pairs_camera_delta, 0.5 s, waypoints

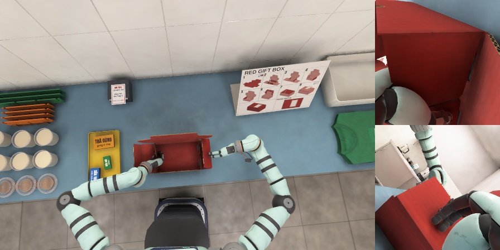R 137 148 1106, -63 19 75, -75 11 -65, 44, tips 13 11 104, 18 67 105, 3 67 105. L -162 155 1158, -12 -49 86, -99 10 -8, 0, tips 13 -34 104, 17 -44 105, 3 -43 106. Base. Camera 1990, 0 -21 -98

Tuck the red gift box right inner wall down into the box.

R: position x=-52 y=+3 z=-7 rotation rx=-0.5 ry=-1.2 rz=+0.4 grip=+1 thumb thumb_x=+0 thumb_y=+0 thumb_z=+0 index index_x=+0 index_y=+0 index_z=+0 middle middle_x=+1 middle_y=+1 middle_z=+0 | L: position x=-1 y=+0 z=+2 rotation rx=+0.1 ry=-0.2 rz=-0.3 thumb thumb_x=+5 thumb_y=-26 thumb_z=-14 index index_x=-1 index_y=+16 index_z=-8 middle middle_x=+1 middle_y=+14 middle_z=-8 | base forward=+0 left=+0 turn_left=+0.0
